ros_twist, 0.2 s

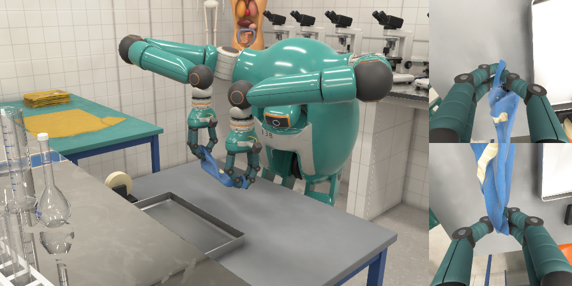R 347 -171 129, 0 0 -100, 88 -48 0, 0, tips 0 -9 147, 12 3 147, -12 4 148. L 441 9 113, -1 1 -100, 81 -58 -1, 0, tips 0 6 146, 12 -6 147, -12 -6 148. Base. Camera 1352 458 556, -82 -48 -31, -50 86 -1

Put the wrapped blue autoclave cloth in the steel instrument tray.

right_twist: {linear: {x: 0.133, y: -0.017, z: 0.007}, angular: {x: 0.00, y: -0.01, z: 0.12}}
right_gripper: {position: 0.000}
right_thumb: {thumb_x: 0.000, thumb_y: 0.000, thumb_z: 0.000}
right_index: {index_x: 0.000, index_y: 0.000, index_z: 0.000}
right_middle: {middle_x: 0.000, middle_y: 0.000, middle_z: 0.000}
left_twist: {linear: {x: 0.117, y: -0.006, z: 0.005}, angular: {x: -0.01, y: 0.01, z: 0.12}}
left_gripper: {position: 0.000}
left_thumb: {thumb_x: 0.000, thumb_y: 0.000, thumb_z: 0.000}
left_index: {index_x: 0.000, index_y: 0.000, index_z: 0.000}
left_middle: {middle_x: 0.000, middle_y: 0.000, middle_z: 0.000}
cmd_vel: {linear: {x: 0.000, y: 0.000}, angular: {z: 0.00}}
